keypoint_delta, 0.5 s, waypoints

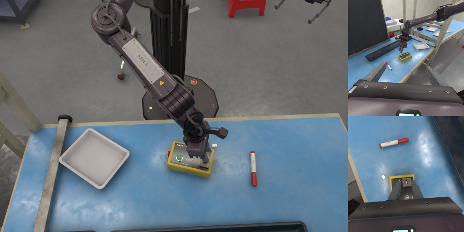R 113 802 389, 34 94 -9, -24 0 -97, 28. L 390 509 753, -64 43 -63, -67 8 74, 110. Camera 923, 0 83 56, 100 -1 0

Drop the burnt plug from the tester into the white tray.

R499547499500501501501501501 L499500501501499499501499499
